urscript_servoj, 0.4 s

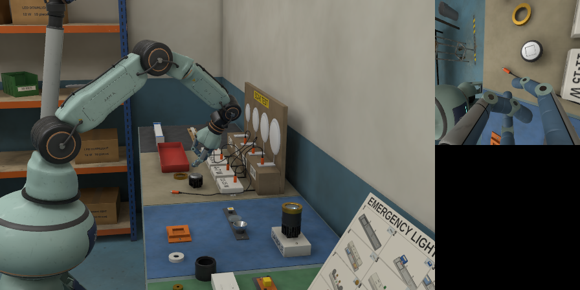R joints -22 40 81 24 73 41, 409 289 134, -46 29 -84, 72 -43 -54, 26, tips 0 29 103, 15 9 146, -15 9 147. Torso joints 251. Base. Camera 180 -1383 673, 18 95 -27, 98 -19 0
servoj([-0.3788, 0.7014, 1.4096, 0.4176, 1.2692, 0.7166])
rq_move(207)
set_thumb([0.000, 0.029, 0.103])
set_index([0.015, 0.009, 0.146])
set_middle([-0.015, 0.009, 0.147])
set_torso([0.251])
set_base([0.000, 0.000, 0.0000])

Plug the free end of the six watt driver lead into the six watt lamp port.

servoj([-0.3031, 0.8622, 1.4187, 0.5621, 1.2962, 0.5769])
set_middle([-0.016, 0.009, 0.146])
set_base([0.000, 0.000, 0.0001])
